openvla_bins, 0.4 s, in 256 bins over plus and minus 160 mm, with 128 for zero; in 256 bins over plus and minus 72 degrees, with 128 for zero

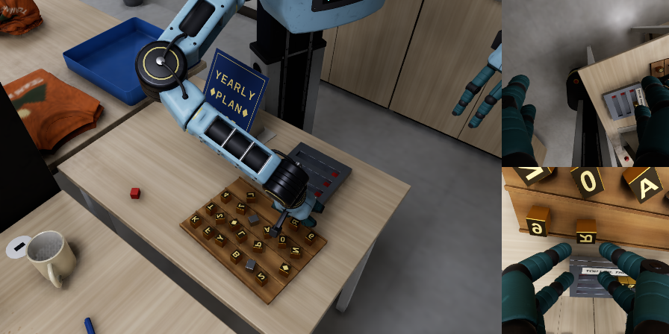R 114 103 949, 23 33 91, -85 -39 35, 27, tips 19 -22 131, 19 22 131, -19 22 131, -19 -21 131. L 442 -116 740, 0 66 75, -88 36 -31, 112, tips 19 66 131, 19 -66 131, -19 -66 131, -19 66 131. Base. Camera 836, 0 -67 -75

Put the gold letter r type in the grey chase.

128 137 139 128 131 131 45 128 131 129 128 123 128 128 124 128 128 131 129 128 128 128 128 128 128 255 128 128 128 128 128 128 128 128 128 128 128 128 128 128 128
